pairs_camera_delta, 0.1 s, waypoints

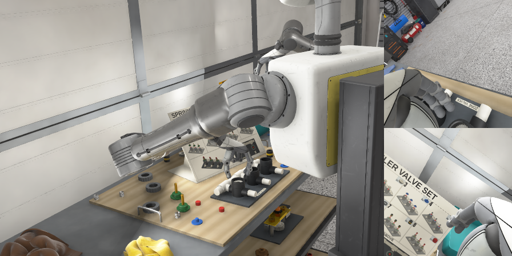R 316 -191 1806, 7 95 30, -68 -18 71, 104, tips 9 -10 133, 26 112 135, 6 113 135, -11 43 72. L 165 160 1556, 8 95 30, -92 19 -36, 54, tips 13 -16 134, 26 -85 136, 7 -86 135, -11 -43 71. Base. Camera 741, -7 -95 -30

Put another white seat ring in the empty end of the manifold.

R: position x=-1 y=+0 z=+0 thumb thumb_x=+0 thumb_y=+0 thumb_z=+0 index index_x=+0 index_y=+0 index_z=+0 middle middle_x=+0 middle_y=+0 middle_z=+0 ring ring_x=-1 ring_y=-1 ring_z=+0 | L: position x=+0 y=-11 z=-3 rotation rx=-0.2 ry=-0.2 rz=+0.2 grip=-1 thumb thumb_x=+0 thumb_y=+0 thumb_z=+0 middle middle_x=+0 middle_y=+0 middle_z=+0 ring ring_x=+0 ring_y=+0 ring_z=-1 | base forward=+0 left=+1 turn_left=+0.0
